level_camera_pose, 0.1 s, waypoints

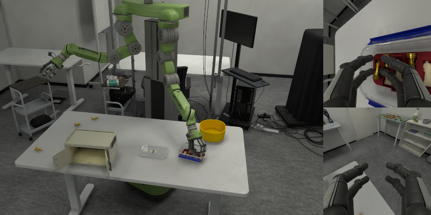R -803 727 1884, -64 54 -55, -65 0 76, 40, tips 18 -28 147, 18 28 146, -18 28 147, -18 -28 146. L 230 1088 1464, 24 79 -57, -79 50 35, 17, tips 18 17 147, 18 -16 147, -18 -15 146, -18 15 146. Base. Camera 1130, 0 46 89, 100 0 0
R299682721436554445435500576040t500500500i500500500m500500500r500500500 L558772616524579443421550535017t500500500i500500500m500500500r500500500 B500500500

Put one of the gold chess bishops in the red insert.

R299682721436554445434499575040 L558772616524579443421550535021t500501500i500498500m500498500r500502500 B500500499
